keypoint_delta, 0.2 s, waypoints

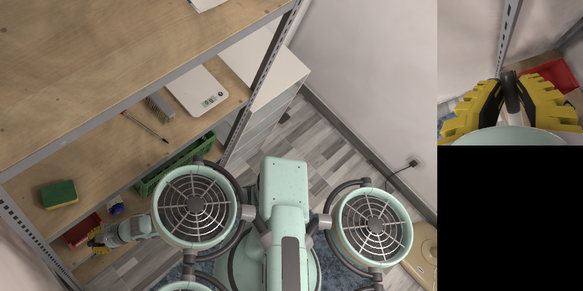R -138 1353 301, -71 70 -10, -40 -29 87, 17. Camera 1739, 17 88 44, 98 -19 0

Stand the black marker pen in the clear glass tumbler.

R499478501499499504503501496
